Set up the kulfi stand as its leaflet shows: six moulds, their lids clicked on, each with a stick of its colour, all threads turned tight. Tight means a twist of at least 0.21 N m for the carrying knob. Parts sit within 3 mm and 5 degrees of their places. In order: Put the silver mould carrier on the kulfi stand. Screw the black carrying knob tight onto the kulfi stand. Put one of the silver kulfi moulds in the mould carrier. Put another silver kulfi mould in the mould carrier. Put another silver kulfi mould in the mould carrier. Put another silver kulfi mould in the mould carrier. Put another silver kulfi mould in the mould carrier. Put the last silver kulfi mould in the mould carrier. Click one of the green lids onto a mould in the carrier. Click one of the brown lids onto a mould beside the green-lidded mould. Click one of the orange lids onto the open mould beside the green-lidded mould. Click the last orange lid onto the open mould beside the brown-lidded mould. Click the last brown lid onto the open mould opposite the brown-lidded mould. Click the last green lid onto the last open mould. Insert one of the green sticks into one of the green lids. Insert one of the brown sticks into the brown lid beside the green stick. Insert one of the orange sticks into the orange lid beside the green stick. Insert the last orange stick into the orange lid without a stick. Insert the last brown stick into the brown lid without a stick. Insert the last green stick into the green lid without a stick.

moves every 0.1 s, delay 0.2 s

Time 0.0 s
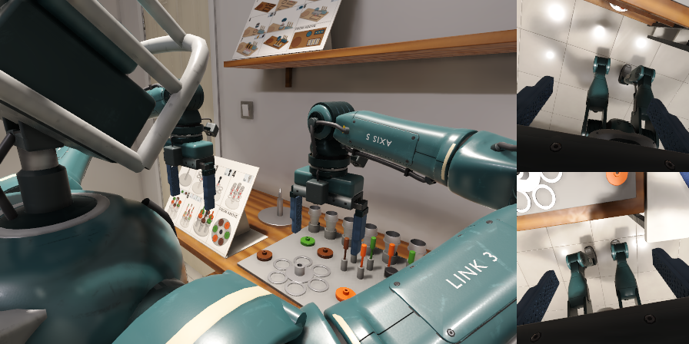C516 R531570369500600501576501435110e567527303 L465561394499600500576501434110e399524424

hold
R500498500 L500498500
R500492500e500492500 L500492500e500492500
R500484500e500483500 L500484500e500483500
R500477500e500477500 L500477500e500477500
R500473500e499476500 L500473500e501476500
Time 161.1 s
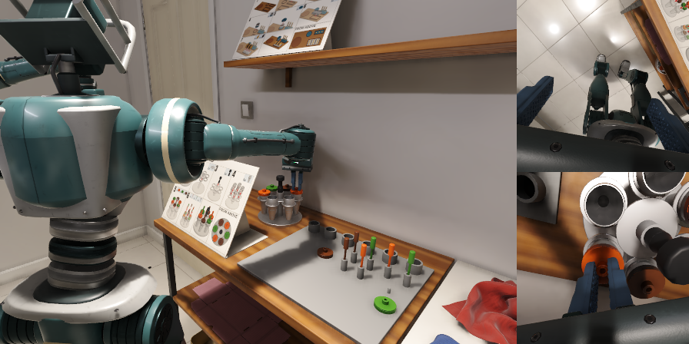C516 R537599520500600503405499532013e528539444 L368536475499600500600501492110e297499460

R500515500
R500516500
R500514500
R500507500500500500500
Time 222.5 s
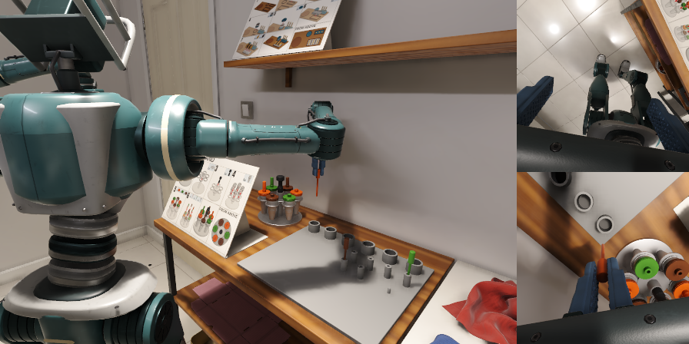C516 R551575493500600501402500479012e539532417 L368536475499600500600501492110e297498460

R481494533500518500500e486501536
R481494533500518500500e485497534
R482494533500518499500e482498533
R483494531500518499500e481498532
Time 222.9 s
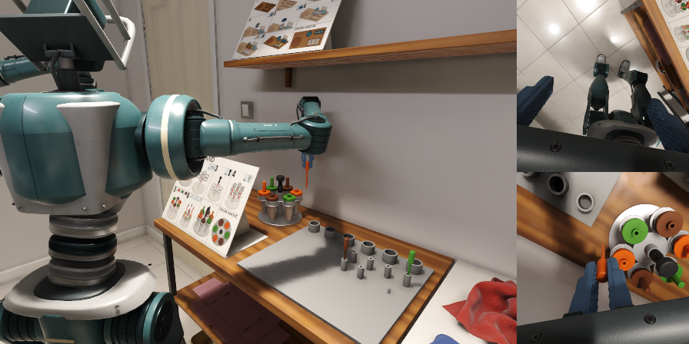C516 R543572507500600500400500507012e535532432 L368536475499600500600501492110e297498460

R486498524500514500500e484497526
R490501517500509500500
R495501509501505500500
hold
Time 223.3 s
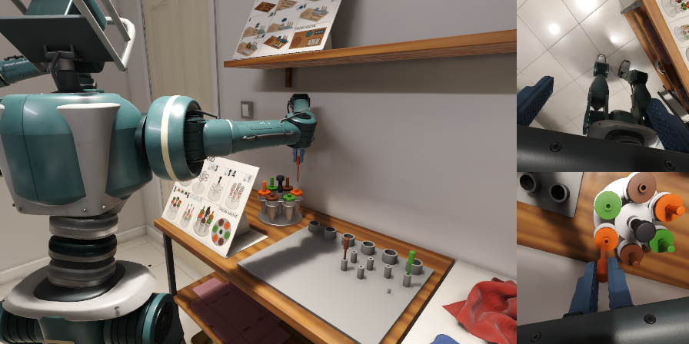C516 R537570519500600500404500529012e528531445 L368536475499600500600501492110e297498460

hold
R501508500
R501516501
R501518501
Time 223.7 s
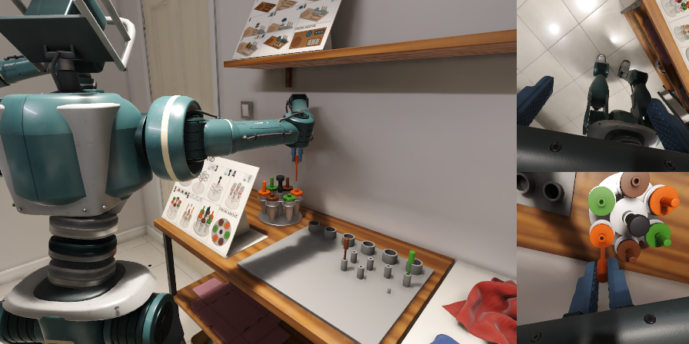C516 R537570520500600501405500532012e526530447 L368536475499600500600501492110e297498460

R501515500500500501500
R501512500
R500511500
R500511500
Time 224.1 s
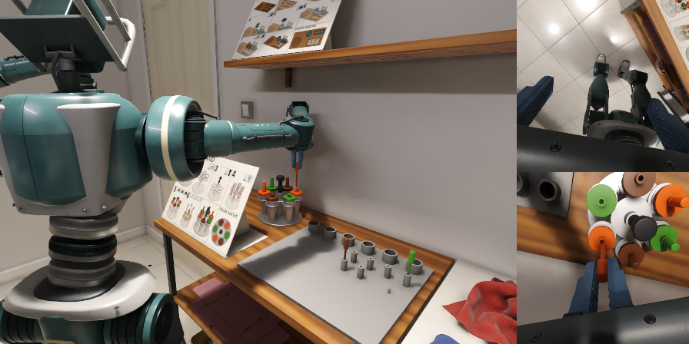C516 R537577521499600500405499532012e526533447 L368536475499600500600501492110e297498460

R500513500
R500520500
R500526500
R500527500
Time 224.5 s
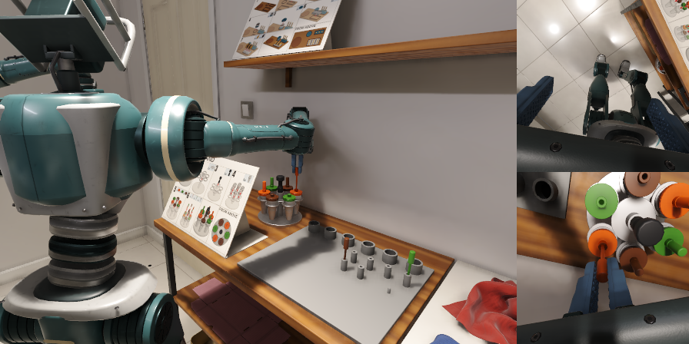C516 R537583521499600500405499532012e527535447 L368536475499600500600501492110e297498460

R500525500
R500519500
R500513500
hold
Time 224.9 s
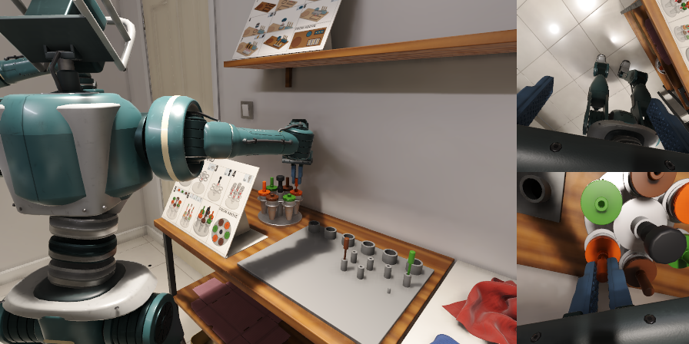C516 R537594521499600500405499532012e526539446 L368536475499600500600501492110e297498460

R500502500
hold
hold
hold
R500500499
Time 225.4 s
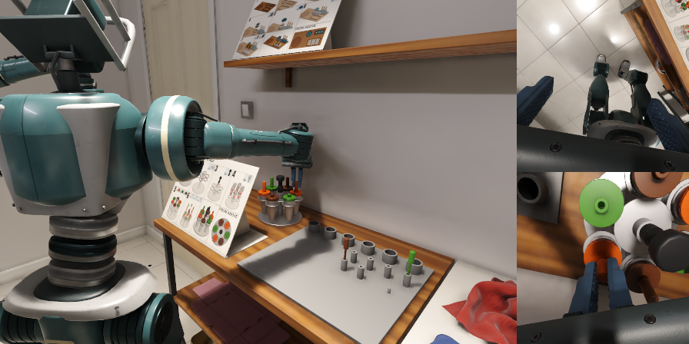C516 R537596521499600500405499532012e526540446 L368536475499600500600501492110e297498460

R500500498
hold
hold
hold
R500500500500500500515
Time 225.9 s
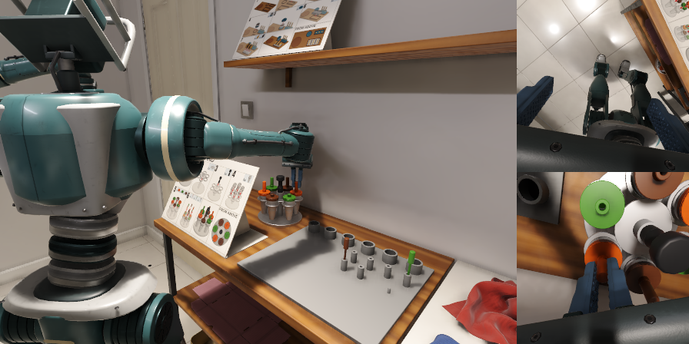C516 R537596520499600501405499532012e527540446 L368536475499600500600501492110e297498460

hold
hold
hold
hold
hold
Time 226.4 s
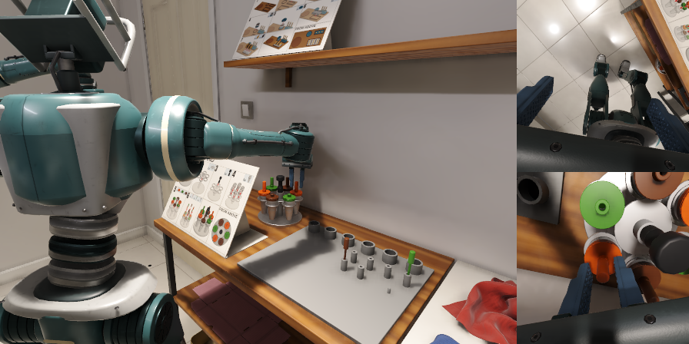C516 R537596520499600501405499532027e527540445 L368536475499600500600501492110e297498460

R500489500
R500478499
R502476494500498500500
R504482485500495500500
R509487472500489500500
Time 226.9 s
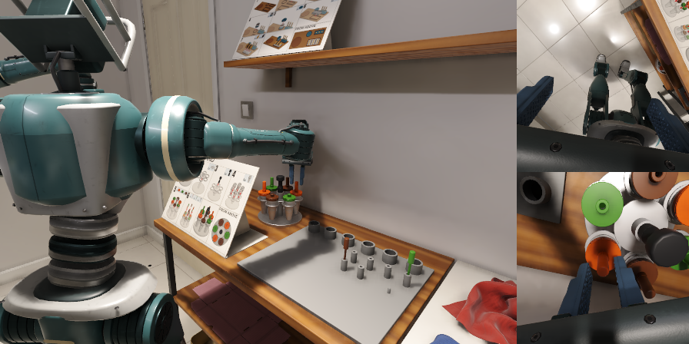C516 R537591520499600501405499532027e527539445 L368536475499600500600501492110e297498460

R513492460500485500500
R514496452500483500500
R515499450499482500500
R515501451499482501500
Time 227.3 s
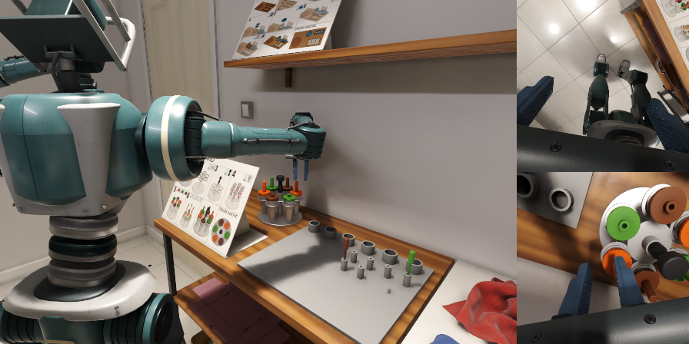C516 R540585509500600501402500518027e534536434 L368536475499600500600501492110e297498460

R515503451499482501500
R515504450500482501500
R515504450500481500500
R515504450500481500500
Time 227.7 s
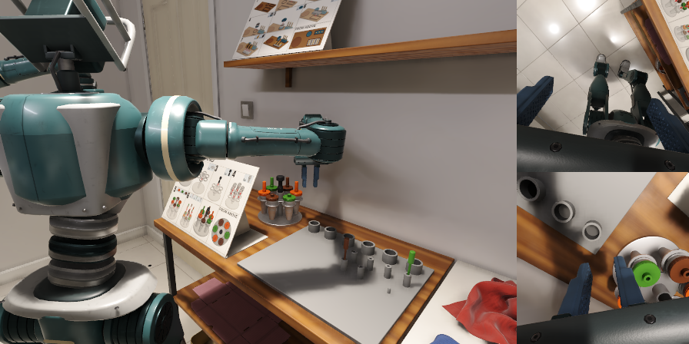C516 R545586488500600500400500492027e540533413 L368536475499600500600501492110e297498460

R515505450499482501500
R515505450499482501500
R515505451500482500500e492485457
R515505450500482500500
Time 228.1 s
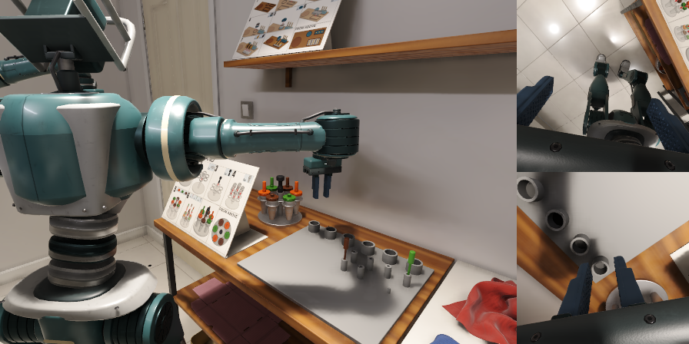C516 R551588467500600500406500465027e540525393 L368536475499600500600501492110e297498460

R514505451500482501500
R514507452499482501500
R514508455499484500500
R511508464500487500500e489494477
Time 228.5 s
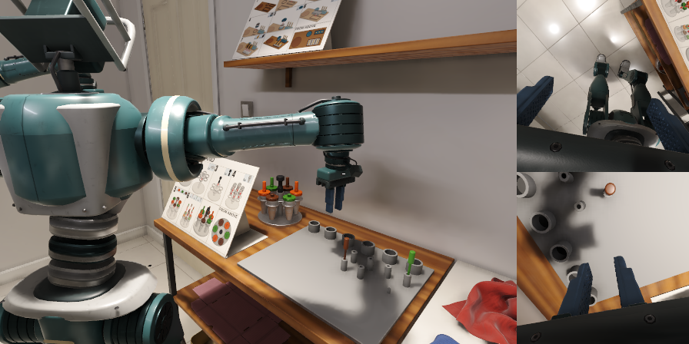C516 R556590445500600501419500442027e535518375 L368536475499600500600501492110e297498460

R507507476500491500500e492499483
R504504488
hold
R500500500
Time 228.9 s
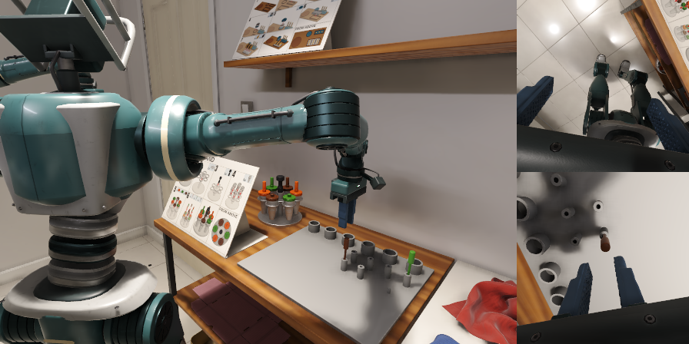C516 R560593430500600501431500427027e530515365 L368536475499600500600501492110e297498460

hold
R500502500
R500511500501499500500
R500520499502499500500
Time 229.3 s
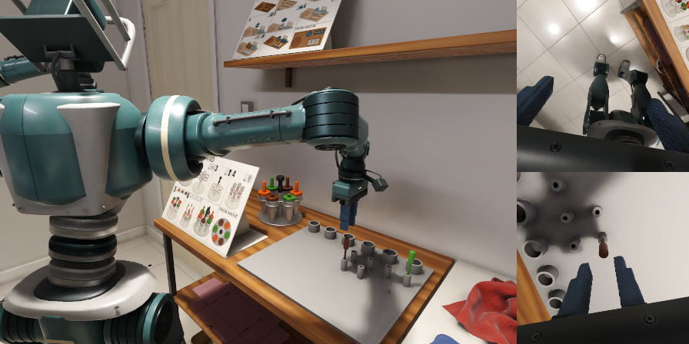C516 R561594429500600500432500427027e530515365 L368536475499600500600501492110e297498460

R500523498502500501500
R500521498
R500519499501500500500
R500516500
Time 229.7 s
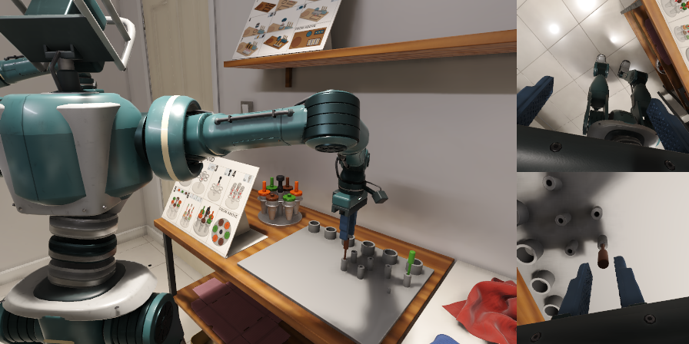C516 R561602428499600502432501426027e530516366 L368536475499600500600501492110e297498460

R500510500
hold
hold
hold
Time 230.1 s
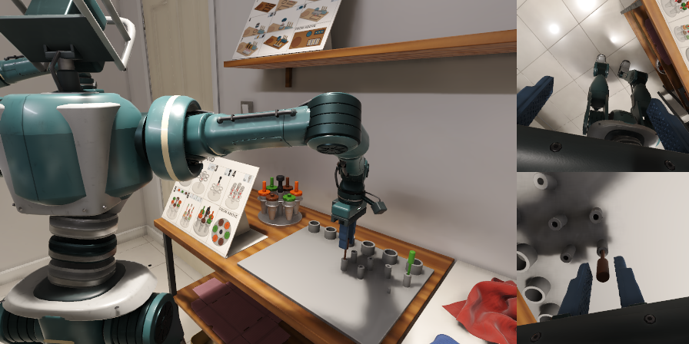C516 R561607428499600503432502426027e532517368 L368536475499600500600501492110e297498460

hold
R500500500500500500473
hold
hold
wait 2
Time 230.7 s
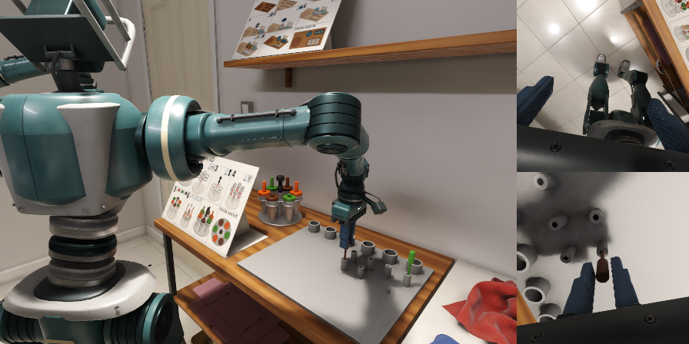C516 R561607428500600503432502426016e531517368 L368536475499600500600501492110e297498460

hold
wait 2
R500488500
R500476500
R500471501e495497491
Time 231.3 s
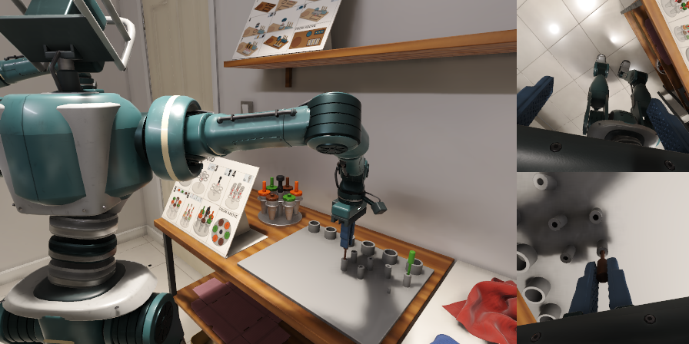C516 R561607428500600503432502426012e531517368 L368536475499600500600501492110e297498460

R498474503500499500500e496499493
R492479512500496500500
R485482523499492500500
R478483535499487500500
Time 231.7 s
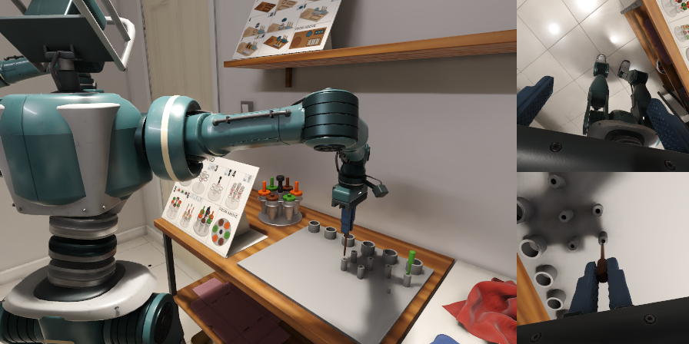C516 R560595429500600503433502426012e529515364 L368536475499600500600501492110e297498460

R473483542500485500500
R470484545500484500500
R470484545500483500500
R470485545500483500500
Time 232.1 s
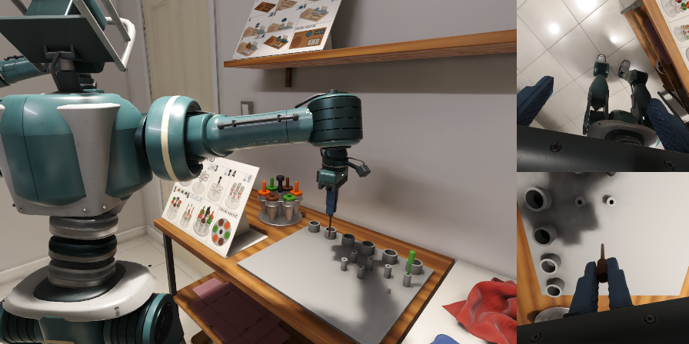C516 R551588445500600502448502414012e533516371 L368536475499600500600501492110e297498460

R470485546500483500500
R470486546499483500500
R470486546499483499500
R470486546500483499500
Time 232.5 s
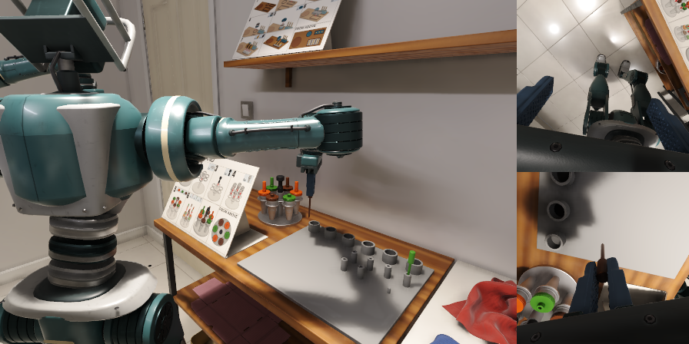C516 R539581464499600502471501404012e539522386 L368536475499600500600501492110e297498460

R470486546500483500500
R469486546500483500500e494513554
R469487546500483500500
R470488545500483500500
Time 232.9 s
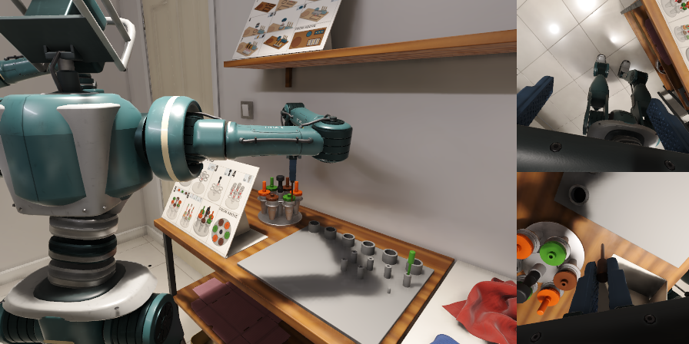C516 R527575484500600500496500400012e540531408 L368536475499600500600501492110e297498460

R472491542500485500500
R478494533500488500500
R485498523500491500500
R493500511
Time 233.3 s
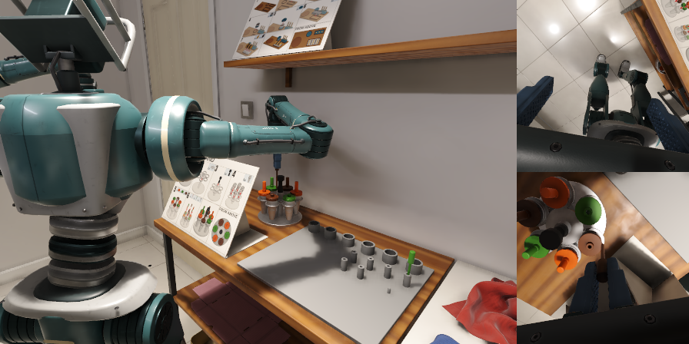C516 R515570503500600500519500402012e535534431 L368536475499600500600501492110e297498460

hold
R500500500
hold
R500502500
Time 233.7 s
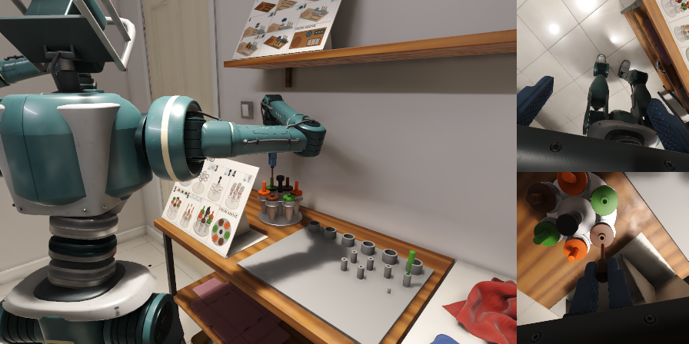C516 R513570507500600500525500403012e532534437 L368536475499600500600501492110e297498460

R500509500
R500515500
R500517500
R501514500501500500500
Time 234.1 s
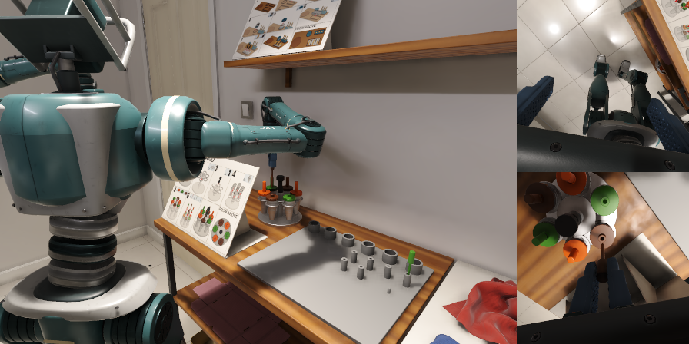C516 R513573507500600500525500403012e532535437 L368536475499600500600501492110e297498460

R501512500
R500511500
R499512500
R499513500
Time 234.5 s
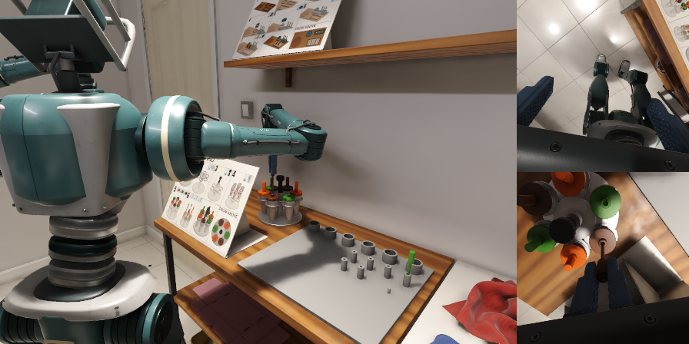C516 R513579507500600501524501403012e533537436 L368536475499600500600501492110e297498460

R500519500
R501525499
R501527499
R500525499
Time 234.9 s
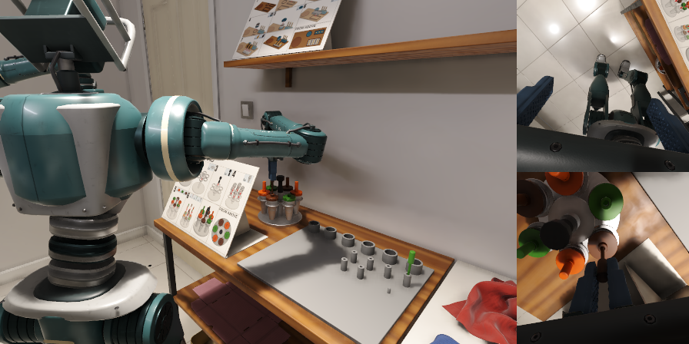C516 R513585507500600501525501403012e533539435 L368536475499600500600501492110e297498460

R500519500
R500513500
R500507500
hold
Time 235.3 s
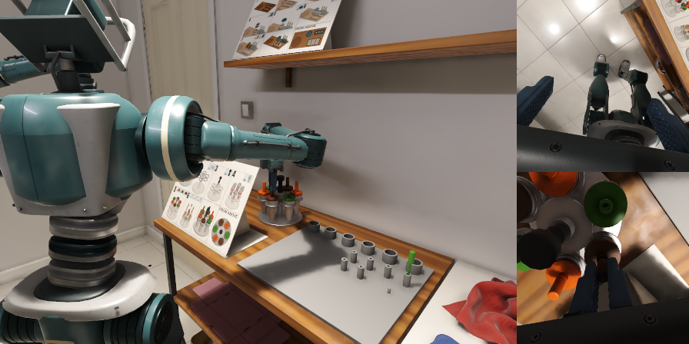C516 R513595507500600501525501403012e533541434 L368536475499600500600501492110e297498460

hold
R499500500
R499500499
hold
R500500499500500500515
R500500500
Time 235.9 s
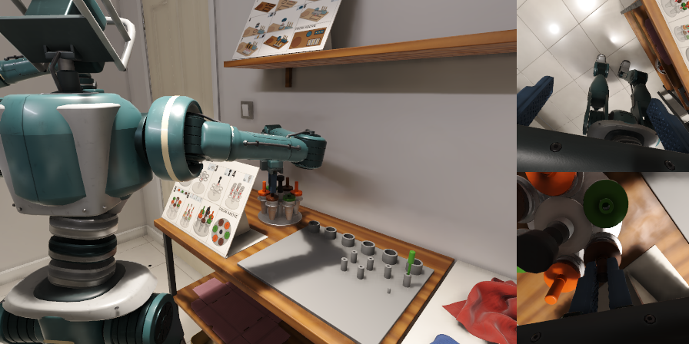C516 R513596507500600501525501403012e533542434 L368536475499600500600501492110e297498460

hold
hold
hold
hold
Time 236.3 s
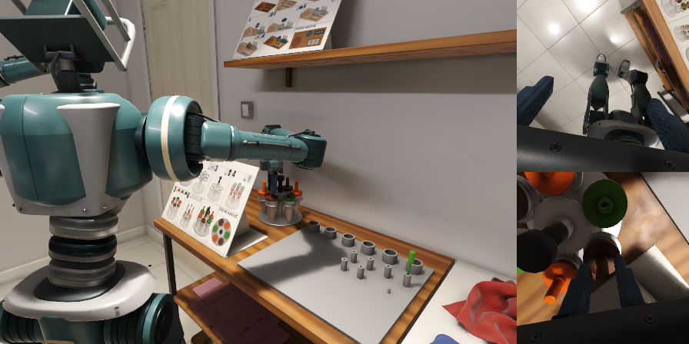C516 R513596507500600501525501403027e533542434 L368536475499600500600501492110e297498460

R500488500
R501477499
R506475494
R513481486499501500500
R524487476500503500500
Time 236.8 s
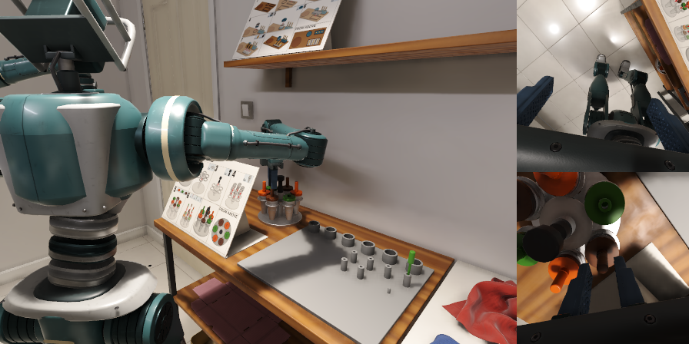C516 R513590507500600501525501403027e533541434 L368536475499600500600501492110e297498460

R533492466500504500500
R537496460500504500500
R538498459499504500500
R539501460499504500500
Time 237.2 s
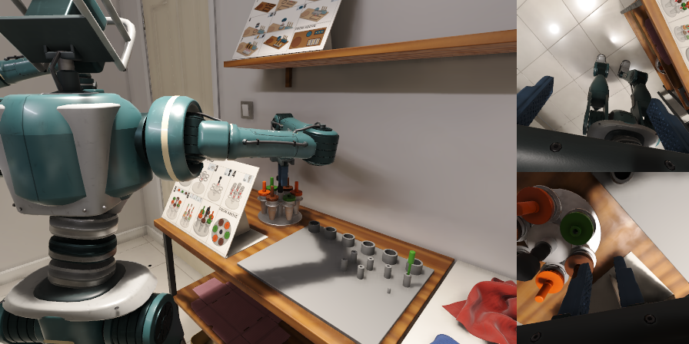C516 R524585495500600501521501402027e537537423 L368536475499600500600501492110e297498460

R539502460500504500500
R539503459500504500500
R538504459499504500500
R538504460499504500500
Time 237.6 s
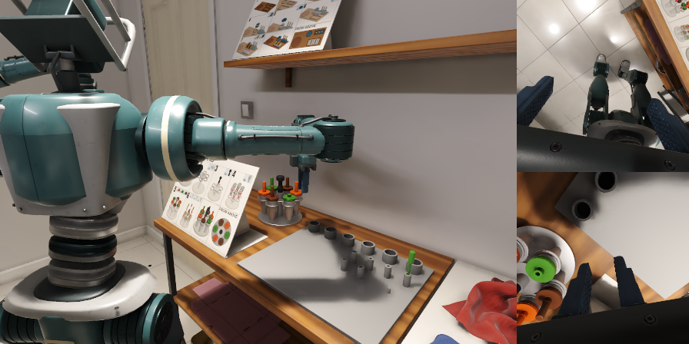C516 R539585477500600501515501401027e541530404 L368536475499600500600501492110e297498460

R539503459500504500500e496485467
R539503459500504500500
R539503459500504500500
R539504459500504500500
